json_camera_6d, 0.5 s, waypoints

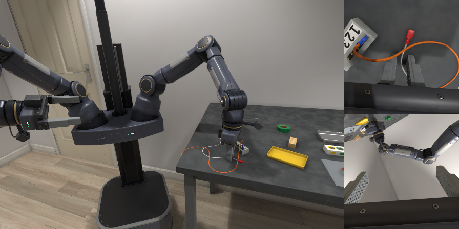R -285 -16 551, 90 -8 42, -39 -54 74, 110. L 223 158 720, 6 92 38, -50 36 -79, 16. Camera 445, -6 -92 -38
{"right": {"position": [-0.285, -0.016, 0.551], "rotation": [-0.169, 0.835, 0.523, -0.395, -0.544, 0.741], "gripper": 0.110}, "left": {"position": [0.223, 0.158, 0.720], "rotation": [0.867, 0.143, -0.478, -0.495, 0.358, -0.792], "gripper": 0.016}}

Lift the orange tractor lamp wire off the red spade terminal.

{"right": {"position": [-0.285, -0.016, 0.551], "rotation": [-0.169, 0.836, 0.523, -0.395, -0.543, 0.741], "gripper": 0.110}, "left": {"position": [0.224, 0.158, 0.720], "rotation": [0.867, 0.143, -0.477, -0.495, 0.358, -0.792], "gripper": 0.000}}
